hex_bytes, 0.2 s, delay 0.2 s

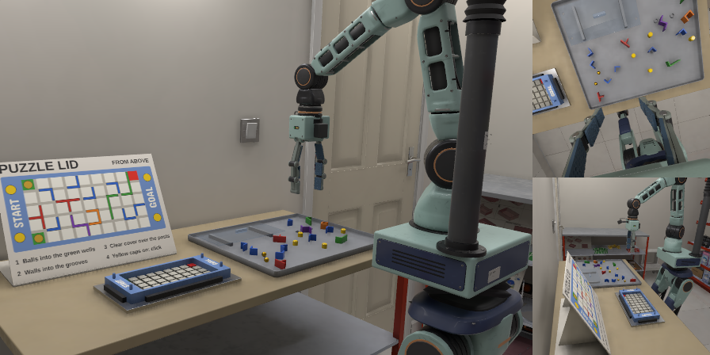R 117 244 1332, 1 100 0, 75 0 66, 77. Base. Camera 459, 1 17 99, 100 -3 0

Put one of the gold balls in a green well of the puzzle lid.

8E36A1A287FD816815D03800800800
